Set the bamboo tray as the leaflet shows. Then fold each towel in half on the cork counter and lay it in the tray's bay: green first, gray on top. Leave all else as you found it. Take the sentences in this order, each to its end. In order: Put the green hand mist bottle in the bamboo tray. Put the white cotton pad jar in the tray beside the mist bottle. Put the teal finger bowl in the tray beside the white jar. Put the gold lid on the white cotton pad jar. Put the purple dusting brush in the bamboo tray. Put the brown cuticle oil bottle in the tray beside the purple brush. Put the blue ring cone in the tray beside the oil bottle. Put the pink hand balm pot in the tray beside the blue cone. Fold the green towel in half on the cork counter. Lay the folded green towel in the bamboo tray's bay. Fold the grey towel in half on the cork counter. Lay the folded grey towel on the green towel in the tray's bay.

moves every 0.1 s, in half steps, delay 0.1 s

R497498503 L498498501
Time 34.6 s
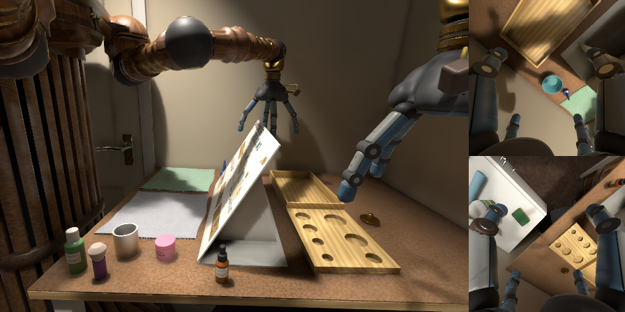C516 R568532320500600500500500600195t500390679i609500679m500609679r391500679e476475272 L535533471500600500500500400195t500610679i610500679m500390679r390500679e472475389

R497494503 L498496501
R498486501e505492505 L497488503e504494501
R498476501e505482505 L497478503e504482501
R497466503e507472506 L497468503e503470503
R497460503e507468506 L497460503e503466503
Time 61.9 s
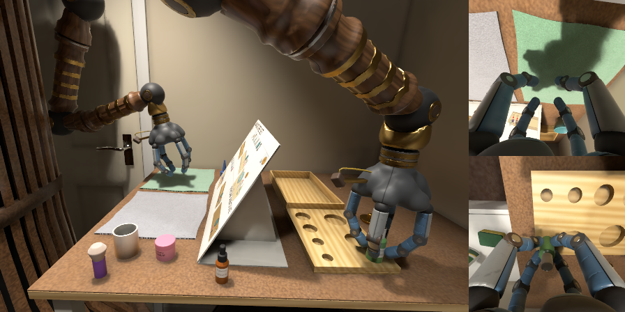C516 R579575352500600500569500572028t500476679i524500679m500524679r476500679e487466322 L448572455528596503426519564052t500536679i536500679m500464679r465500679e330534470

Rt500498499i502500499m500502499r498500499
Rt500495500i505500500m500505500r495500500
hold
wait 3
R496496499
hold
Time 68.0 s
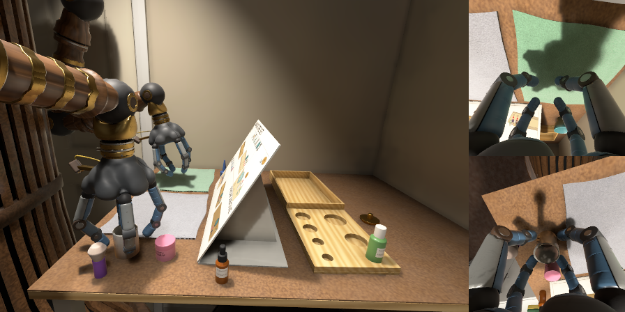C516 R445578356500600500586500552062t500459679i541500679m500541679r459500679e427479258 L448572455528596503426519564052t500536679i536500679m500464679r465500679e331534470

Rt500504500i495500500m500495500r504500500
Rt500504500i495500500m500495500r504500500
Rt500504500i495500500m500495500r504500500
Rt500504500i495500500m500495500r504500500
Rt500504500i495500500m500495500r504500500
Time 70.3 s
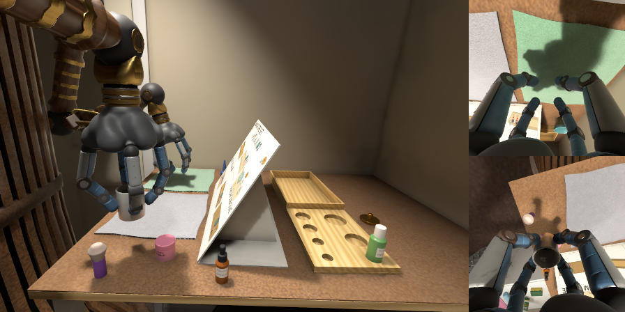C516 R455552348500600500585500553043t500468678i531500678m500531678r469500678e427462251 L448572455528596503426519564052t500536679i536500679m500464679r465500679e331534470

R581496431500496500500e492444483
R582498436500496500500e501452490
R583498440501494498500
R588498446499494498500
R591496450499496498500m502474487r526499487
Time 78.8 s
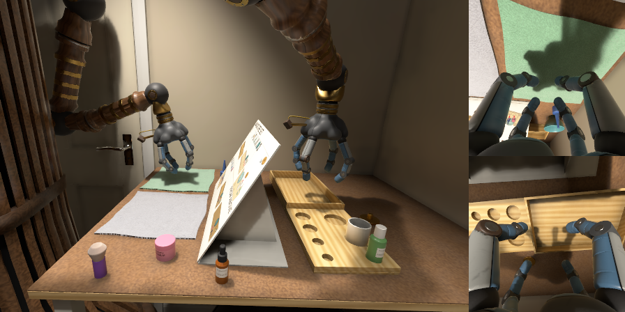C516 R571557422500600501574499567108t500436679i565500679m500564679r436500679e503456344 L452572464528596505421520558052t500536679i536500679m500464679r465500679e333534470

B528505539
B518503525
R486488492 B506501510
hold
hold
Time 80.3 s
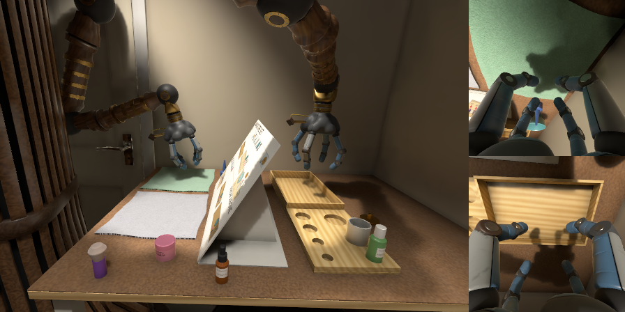C516 R576558449500600500567500574108t500436679i565500679m500564679r435500679e520456366 L455572477527596508416519550052t500536679i536500679m500464679r465500679e336534471

R447512572e494508550
R436512580500502500500e493506556
R431512578e491510556
R424514570500502500500e490514549
R420512563e491512541
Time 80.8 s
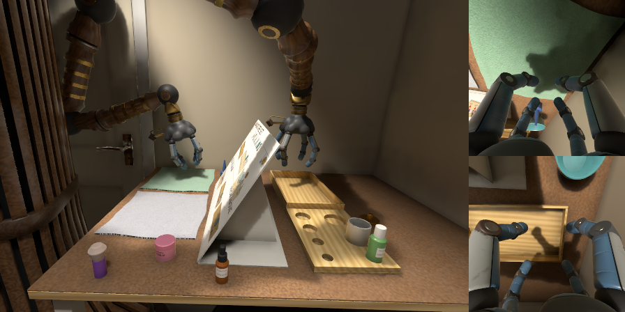C516 R560562469500600500568500573108t500436679i565500679m500564679r435500679e519458378 L456572477527596508416520550052t500536679i536500679m500464679r465500679e336534471

R411510550e493510527
R406506538e494508513
R400502524500500500500e497508503
R397500511e499506496
R403502504e499506496
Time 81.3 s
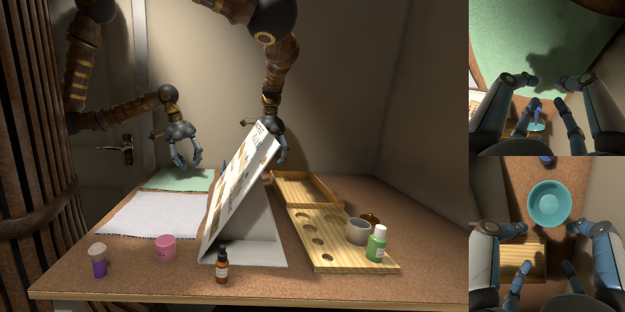C516 R535565480501600500569500572108t500436679i565500679m500564679r435500679e517460383 L456572477527596508416520550052t500536679i536500679m500464679r465500679e336534471

R413506501e497510495
R436512499e496514499
R461514499e495514503
R482510499e497508503
hold
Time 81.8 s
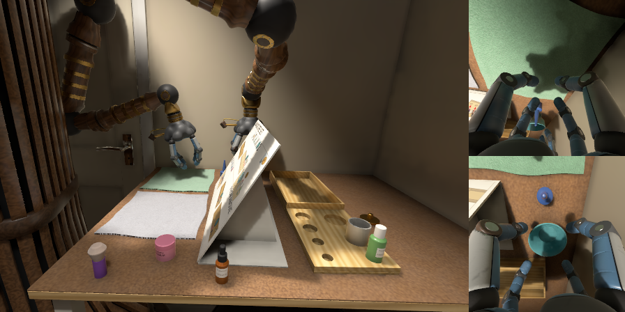C516 R517568480500600500569500573108t500436679i565500679m500564679r435500679e517462382 L456572477527596508416520550052t500536679i536500679m500464679r465500679e337534471

hold
hold
hold
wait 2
R501500498
hold
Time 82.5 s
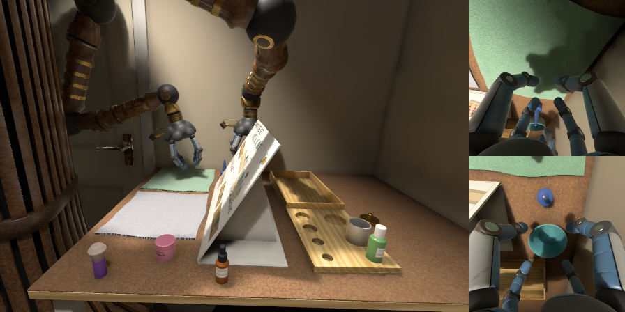C516 R517568480500600500569500572108t500436679i565500679m500564679r435500679e517462382 L456572477527596508416520550052t500536679i536500679m500464679r465500679e337534471

R498498499
hold
R498500499
R498512499
R498522501
R496526501
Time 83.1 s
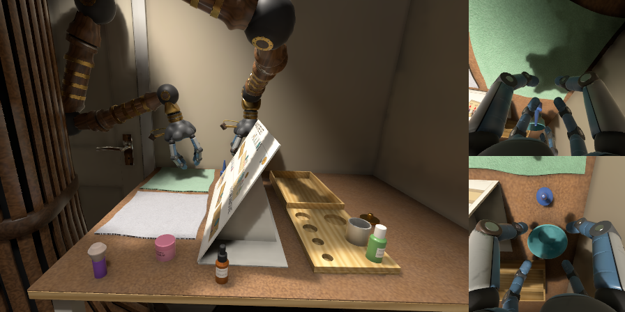C516 R517571480500600500569500572108t500436679i565500679m500564679r435500679e516464383 L456572477527596508416520550052t500536679i536500679m500464679r465500679e337534471

R498524501t500503500i497500500m500497500r503500500
R498520499t500505500i495500500m500495500r505500500
R499516498t500505500i495500500m500495500r505500500
R499508498t500505500i494500500m500495500r505500500
Rt500505500i494500500m500495500r505500500
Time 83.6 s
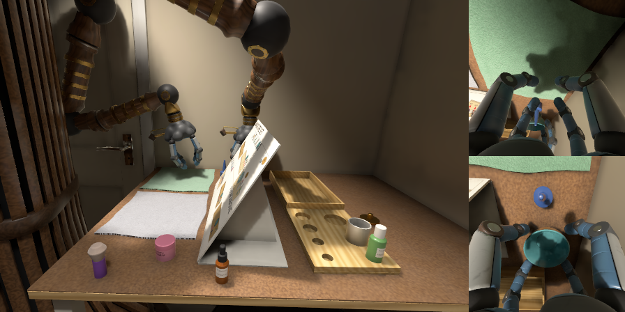C516 R517576481500600500569500573100t500440679i560500679m500560679r440500679e515467384 L456572477527596508416520550052t500536679i536500679m500464679r465500679e337534471

Rt500505500i494500500m500495500r505500500
Rt500505500i494500500m500495500r506500500
Rt500505500i494500500m500495500r506500500
Rt500501500i494500500m500494500r506500500
Ri498500500m500500499r501500500
Rt500508498i489500497m500489497r511500497
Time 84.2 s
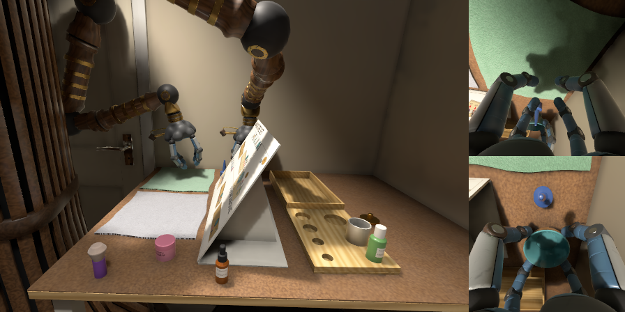C516 R517576481500600500569500573088t500446679i552500679m500554679r447500679e515468384 L456572477527596508416520550052t500536679i536500679m500464679r465500679e337534471

Rt500517495i478500493m500478493r522500493
Rt500522493i470500489m500470490r530500489
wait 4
R501476498
R507452498e511470497
R528434497e514460494
R552430498e513460497
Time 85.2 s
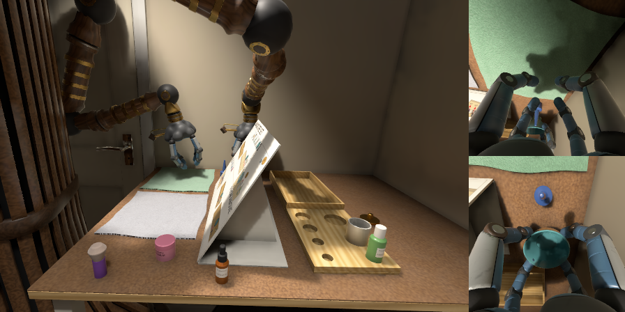C516 R518571481500600500569500572084t500448679i550500679m500552679r448500679e516464383 L456572477527596508416520550052t500536679i536500679m500464679r465500679e337534471

R580448497e508472502
R597472496e502486509
R600490482e501496504
R596496467e502498494
R583496442e505498468
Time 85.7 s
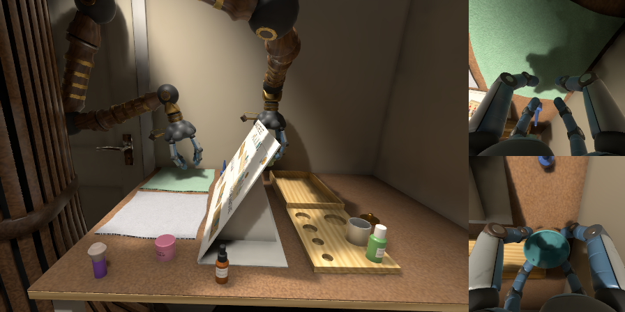C516 R540560479499600500569501573084t500448679i550500679m500552679r448500679e518458383 L456572477527596508416520550052t500536679i536500679m500464679r465500679e336534471

R568496421e508496448
R551498406e507498429
R537496398e506496419
R529498396e503494416
R525498397i472499489m499471490e500496419
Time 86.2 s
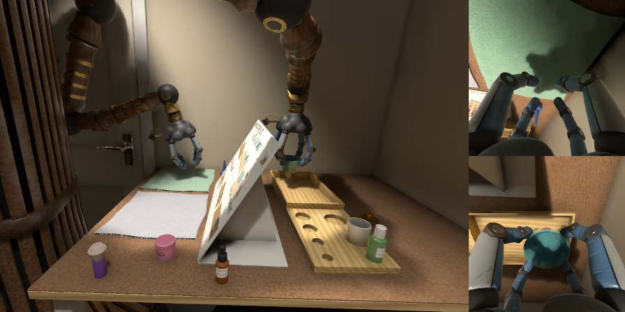C516 R559560458500600500569500573084t500448679i550500679m500552679r448500679e520457366 L456572477527596508416520550052t500536679i536500679m500464679r465500679e336534471

R521498396e496496418
R521498396e491494419
R521498396e489498426
R521498396e487494428
R519498395e484494429
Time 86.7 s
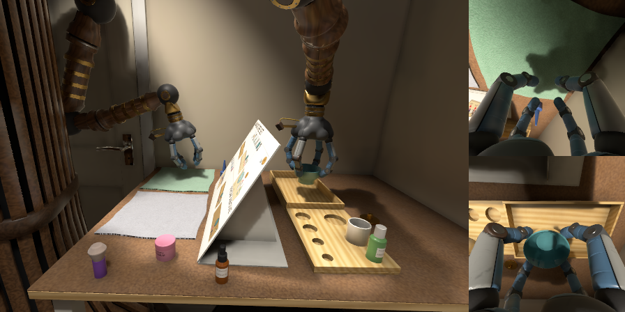C516 R566560429500600500569500573084t500448679i550500679m500552678r448500679e519455342 L456572477527596508416520550052t500536679i536500679m500464679r465500679e336534471

R521496396e481496433
R520500398e480500438
R519508402500502500500e480500445
R517518416e483506458
R513526431e483514470
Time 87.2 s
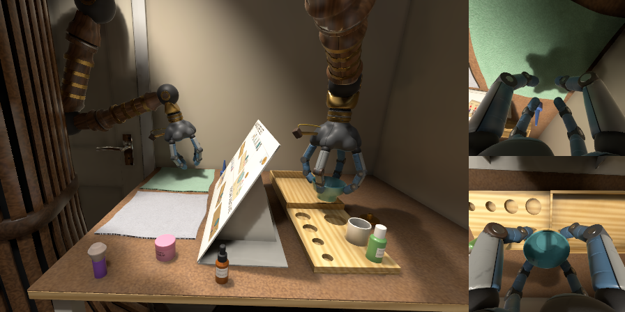C516 R573562398500600501569499572084t500448679i550500679m500552678r448500679e512454320 L456572477527596508416519550052t500536679i536500679m500464679r465500679e336534471

R507532460498500499500e490520491
R502530484e496518505
R497518497
hold
R498496501
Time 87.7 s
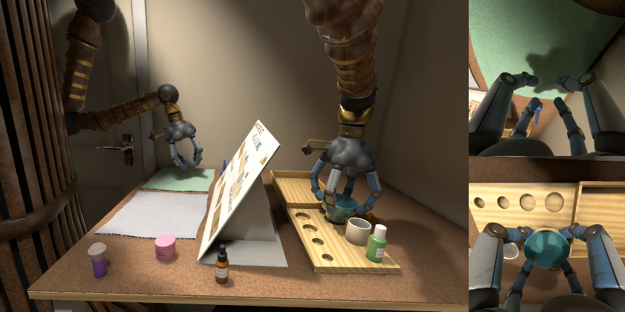C516 R575570390500600500569500572084t500448679i550500679m500552678r448500679e511458318 L456572477527596508416519550052t500536679i536500679m500464679r465500679e336534471

hold
R498498501
R496500505
R496504507
R496506505
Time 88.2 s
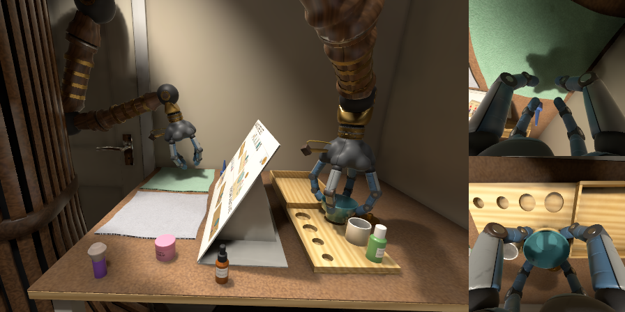C516 R575570390500600500569500572084t500448679i550500679m500552678r448500679e511458319 L456572477527596508416519550052t500536679i536500679m500464679r465500679e336534471

R497506503
R498506501
R498508501
R498508501
R495506503
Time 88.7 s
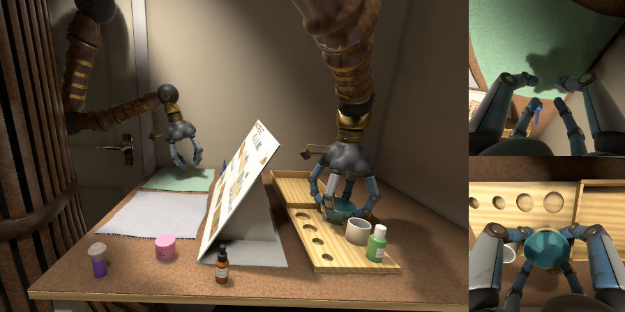C516 R575573391500600500569500572084t500448679i550500679m500552678r448500679e511460320 L456572477527596508416519550052t500536679i536500679m500464679r465500679e336534471

R496506501
R498506501
hold
Ri473498489m498471490
hold
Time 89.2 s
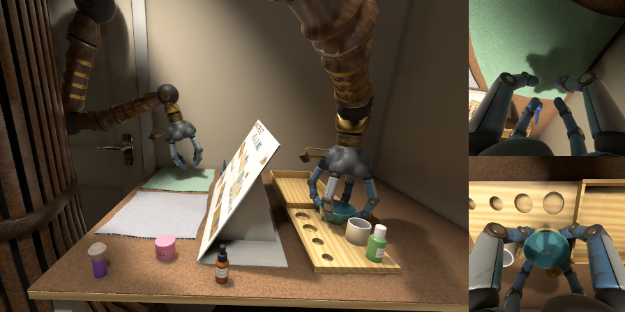C516 R575575391500600500569500572084t500448679i550500678m499552678r448500679e511461320 L456572477527596508416519550052t500536679i536500679m500464679r465500679e336534471

hold
hold
hold
R497498503
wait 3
R498498501500498500500t500510497i486499496m499485496r515501496
Rt500499500i499500500m500499500r501500500
Ri501500500m500501500r499500500
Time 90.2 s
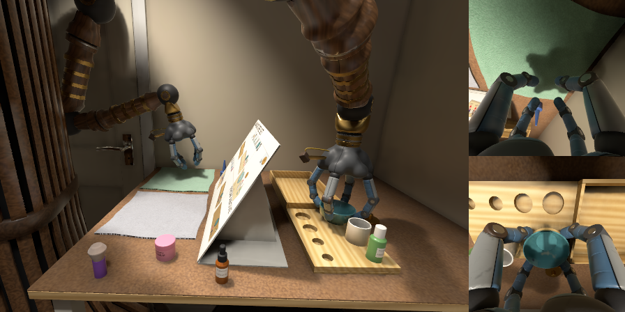C516 R575575391500600500569500573085t500448679i550500678m499552678r447500679e511461321 L456572477527596508416519550052t500536679i536500679m500464679r465500679e336534471

Rt500499500i501500500m500501500r499500500
Rt500499500i502500500m500502500r499500500
Rt500498500i502500500m500502500r498500500
Rt500492500i509500500m500508500r493500500
Rt500493500m500506500
Rr496500500
Rt500499500
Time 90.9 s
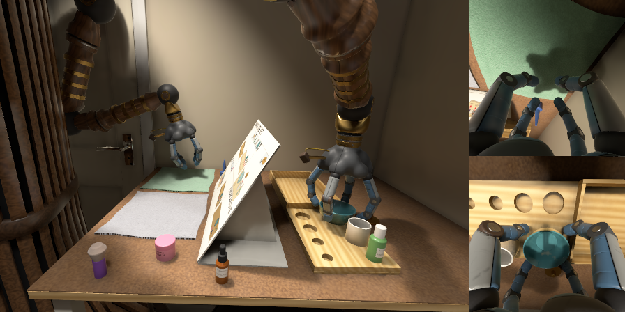C516 R575575391500600500569500573102t500439679i559500679m499561679r440500679e511461321 L456572477527596508416519550052t500536679i536500679m500464679r465500679e336534471

R498488501
R498472501m501500500e505482497
R499450502t500505500i495500500m501495500r505500500e506470493
R505430504t500510500i489500500m500489500r511500500e508464494
R526430505t500512500i488500500m500488500r512500500e514466510
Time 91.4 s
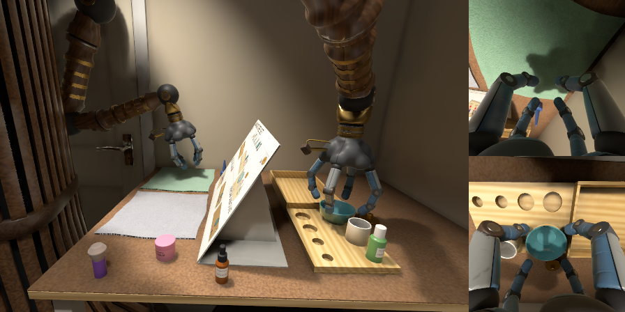C516 R576567391500600500569500573098t500441679i559500679m500559679r441500679e511457319 L456572477527596508416519550052t500536679i536500679m500464679r465500679e336534471

R556458514t500512500i488500500m500488500r512500500e521486543
R583482521t500512500i488500500m500488500r512500500e525506573
R592496521t500512500i488500500m500488500r512500500e527512590
R584506517t500512500i488500500m500488500r513500500e525514596
R569520515501502498500t500512500i487500500m500488500r513500500e517522594
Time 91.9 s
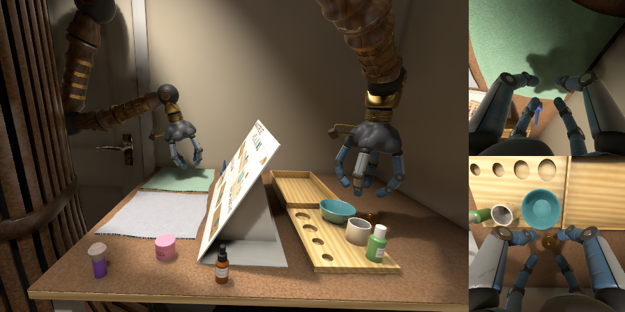C516 R595560395499600500569501573060t500461679i541500679m500541679r460500679e517454332 L456572477527596508416519550052t500536679i536500679m500464679r465500679e337534471

R545536510t500512500i487500500m500488500r513500500
R518550503t500503499i495500498m500495498r505500498
R502554501t500509496i487500494m500487494r513500494
R498546499t500502500i497500500m500496500r503500500
R496530501t500506499i493500498m500493498r508500498
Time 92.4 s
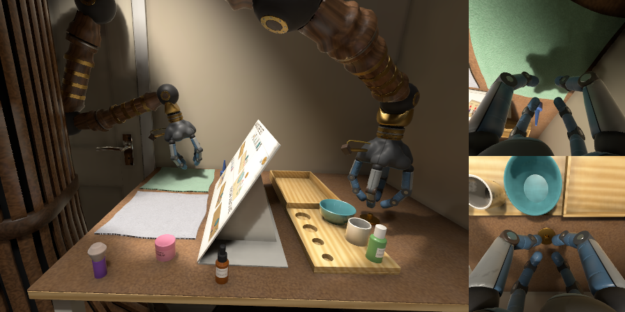C516 R604571397499600501569500572031t500474677i525500676m500525676r476500676e518462350 L456572477527596508416519550052t500536679i536500679m500464679r465500679e336534471

Rt500509496i487500494m500487494r513500494
Rt500498501i502500501m500503501r498500501
R496498501t500502499i497500499m500497499r503500499
Rt500494503i509500505m500509505r490500505
Rt500497502m500505503
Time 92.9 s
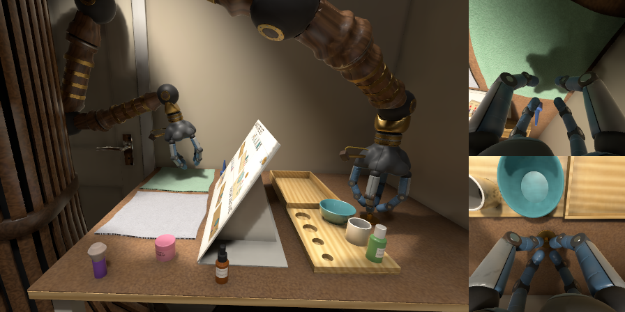C516 R604574397500600501569500572023t500478677i520500676m500521676r481500676e517465352 L456572477527596508416519550052t500536679i536500679m500464679r465500679e336534471

R498498501
R498510499
R498524499t500502501i499500501m500499501r501500501
R496528501t500505500i496500500m500496500r504500500
R498522501t500505500i496500500
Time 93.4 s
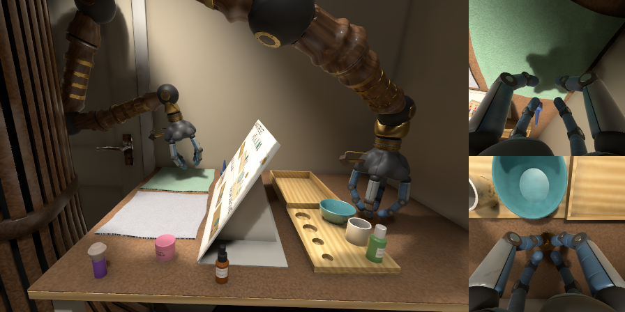C516 R604579397499600501569500572030t500476679i525500679m500525679r475500679e517467354 L456572477527596508416519550052t500536679i536500679m500464679r465500679e336534471

R496512501t500506500i495500500m500495500r505500500
Rt500505500i495500500m500495500r505500500
Rt500505500i495500500
Rt500506500i495500500m500495500r505500500
Rt500506500i495500500m500495500r505500500
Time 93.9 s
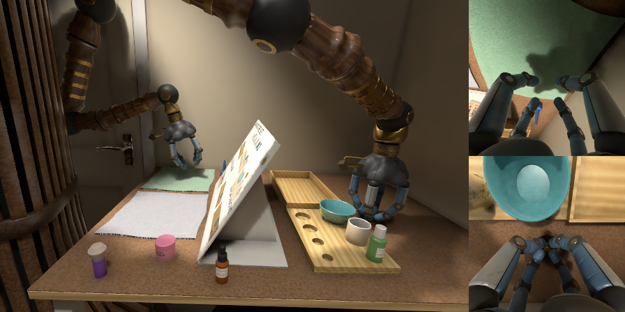C516 R604581397500600500569500572014t500485679i517500679m500518679r482500679e516469357 L456572477527596508416519550052t500536679i536500679m500464679r465500679e336534471

Rt500506500i495500500m500495500r505500500
Rt500501499i499500499m500500499r506500499
Rt500505497i495500497m500495497r504500498
Rt500512493i485500491m500484491r514500492
Rt500518490i475500485m500474485r523500485
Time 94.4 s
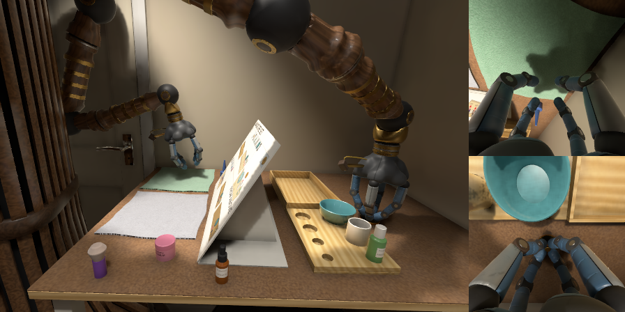C516 R604581397500600500569500572010t500487679i515500679m500517679r486500679e516469357 L456572477527596508416519550052t500536679i536500679m500464679r465500679e336534471

Rt500521487i471499481m500470481r527500481
Ri472499482
Ri473499482r526501482
Rm501472481
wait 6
R496472501
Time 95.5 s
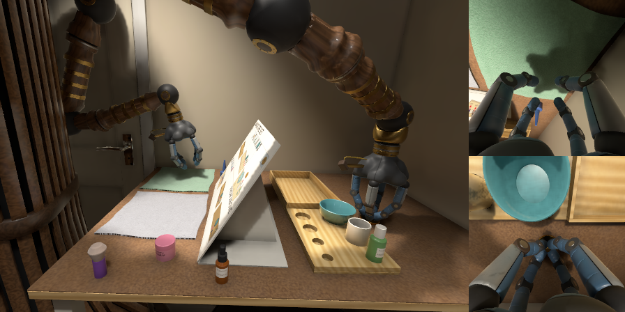C516 R604581397500600500569500572007t500489679i514501679m500516679r487499678e516469357 L456572477527596508416519550052t500536679i536500679m500464679r465500679e336534471

R494446500e510468472
R486422490e512450443
R475410477e505446421
R457420453e493452398
R441442436e481464391
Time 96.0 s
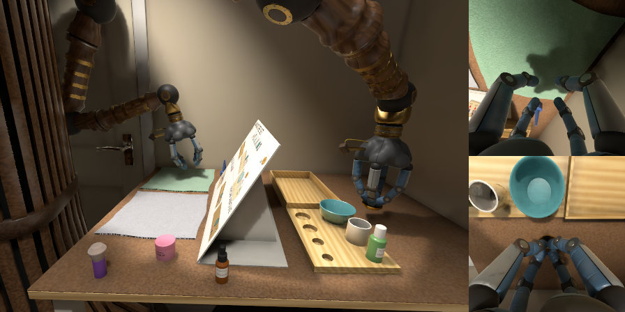C516 R601564393501600500569499572007t500489679i514501678m500516679r487499678e517456335 L456572477527596508416520550052t500536679i536500679m500464679r465500679e336534471

R430468424e470478392
R426486421e462486398
R429500426e460494412
R437508435
R455516454
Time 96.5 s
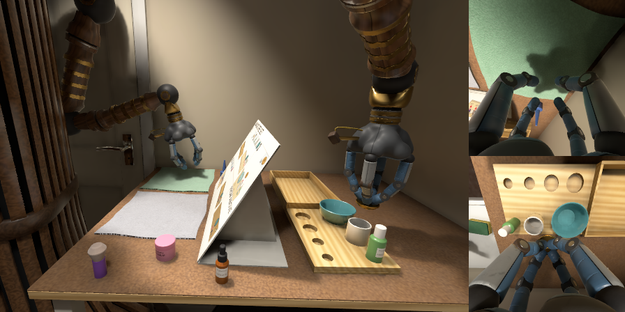C516 R583559373501600500569499572007t500489679i514501678m500516679r487499678e507451307 L456572477527596508416519550052t500536679i536500679m500464679r465500679e336534471

R473520476
R488514490
R494504498
hold
hold
